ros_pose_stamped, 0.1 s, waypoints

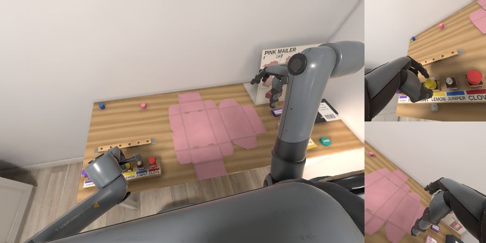R 436 -381 321, 0 0 -100, 100 0 0, 96, tips 17 -13 122, 29 106 123, 6 107 125, -18 107 121. L 366 179 97, -10 -5 -99, -93 -36 11, 18, tips 17 -22 123, 26 -70 125, 6 -44 75, -13 -40 66. Base. Camera 119 -15 712, 54 -12 -83, -21 -98 0
right_pose: {position: {x: 0.4356, y: -0.3815, z: 0.3211}, orientation: {x: 0.707, y: 0.707, z: 0.000, w: 0.000}}
right_gripper: {position: 0.0960}
right_thumb: {thumb_x: 0.0169, thumb_y: -0.0127, thumb_z: 0.1219}
right_index: {index_x: 0.0291, index_y: 0.1060, index_z: 0.1235}
right_middle: {middle_x: 0.0056, middle_y: 0.1070, middle_z: 0.1246}
right_ring: {ring_x: -0.0180, ring_y: 0.1068, ring_z: 0.1211}
left_pose: {position: {x: 0.3662, y: 0.1789, z: 0.0967}, orientation: {x: 0.825, y: -0.562, z: -0.026, w: 0.048}}
left_gripper: {position: 0.0182}
left_thumb: {thumb_x: 0.0165, thumb_y: -0.0224, thumb_z: 0.1235}
left_index: {index_x: 0.0256, index_y: -0.0702, index_z: 0.1252}
left_middle: {middle_x: 0.0056, middle_y: -0.0440, middle_z: 0.0747}
left_ring: {ring_x: -0.0131, ring_y: -0.0401, ring_z: 0.0663}
base: {forward: 0.0000, left: 0.0000, turn_left: 0.000}

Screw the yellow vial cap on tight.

right_pose: {position: {x: 0.4358, y: -0.3818, z: 0.3203}, orientation: {x: 0.707, y: 0.707, z: 0.000, w: 0.000}}
left_pose: {position: {x: 0.3647, y: 0.1780, z: 0.0926}, orientation: {x: 0.894, y: -0.445, z: -0.024, w: 0.043}}
left_gripper: {position: 0.0185}
left_thumb: {thumb_x: 0.0157, thumb_y: -0.0225, thumb_z: 0.1235}
left_index: {index_x: 0.0253, index_y: -0.0703, index_z: 0.1251}
left_middle: {middle_x: 0.0056, middle_y: -0.0440, middle_z: 0.0748}
left_ring: {ring_x: -0.0132, ring_y: -0.0401, ring_z: 0.0664}
base: {forward: -0.0001, left: 0.0001, turn_left: 0.000}
